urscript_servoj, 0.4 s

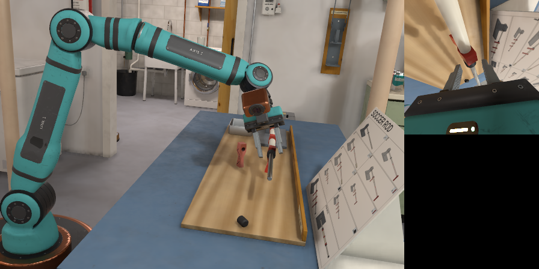R joints -13 12 94 -36 64 118, 827 63 914, 33 -46 -82, 94 6 34, 46. Camera 880 -1003 1264, -22 93 -29, 97 25 6
servoj([-0.2355, 0.2133, 1.6393, -0.6249, 1.1231, 2.0664])
rq_move(148)

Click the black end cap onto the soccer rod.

servoj([-0.1612, 0.1433, 1.6957, -0.5921, 1.0869, 1.8183])
